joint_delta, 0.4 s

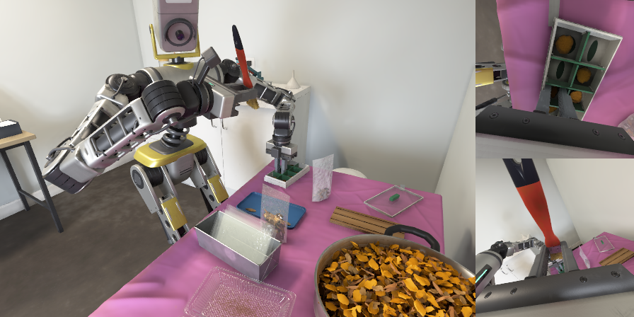R joints 53 51 -28 102 135 -63 -34, 444 -120 398, 6 100 -7, 96 -7 -25, 25. L joints 39 55 -62 124 59 -92 152, 328 210 17, 0 0 -100, 100 1 0, 16. Torso joints 352. Base. Camera 845 -591 520, -62 66 -42, 74 67 -4

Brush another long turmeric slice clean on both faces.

R500500500500500500500490 L524499515518530469494500 B500500500
